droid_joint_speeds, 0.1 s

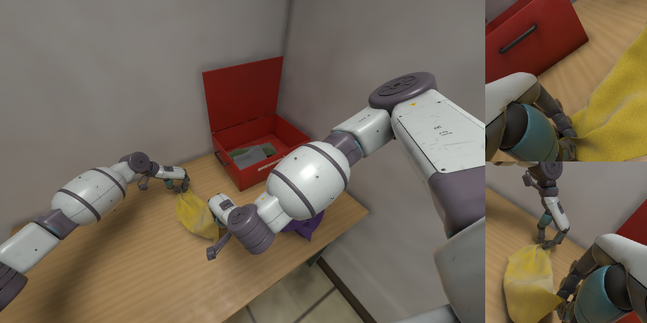R joints 95 34 -127 139 9 -78 110, 436 -9 948, 17 6 -98, 94 29 18, 0, tips 21 52 151, 31 69 154, 6 66 153. L joints 52 38 -57 79 84 -56 -50, 700 159 821, 1 -1 -100, -31 95 -2, 0, tips 23 -50 152, 31 -69 154, 6 -64 152. Torso joints 563. Base. Head -12 45. Camera 114 -17 1546, 69 -15 -71, -21 -98 0

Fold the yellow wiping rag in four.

[0.00, 0.00, 0.00, 0.00, 0.00, -0.01, 0.00, 1.00, 0.000, 0.000, 0.000, 0.000, 0.000, 0.000, 0.000, 0.000, 0.000, 0.03, 0.05, 0.01, 0.11, -0.01, -0.05, 0.09, 1.00, 0.000, 0.000, 0.000, 0.000, 0.000, 0.000, 0.000, 0.000, 0.000, 0.001, 0.000, 0.000, 0.00, 0.00, 0.00]
